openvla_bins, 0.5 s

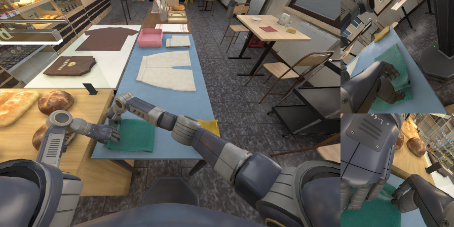R -317 51 686, 0 58 81, -97 -20 14, 0, tips 16 32 125, 22 47 125, 6 48 126, -12 47 121, -27 49 109. L -319 153 607, 0 58 81, -100 6 -4, 44, tips 15 -18 124, 21 -76 125, 4 -76 125, -13 -76 122, -28 -78 109. Base. Head 0 54. Camera 614, 0 -58 -81

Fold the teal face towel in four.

128 128 128 128 128 128 0 128 128 128 128 128 128 128 128 128 128 128 128 128 128 128 126 128 129 128 128 128 115 128 128 128 128 128 128 128 128 128 128 128 128 128 128 128 128 128 128 128 128
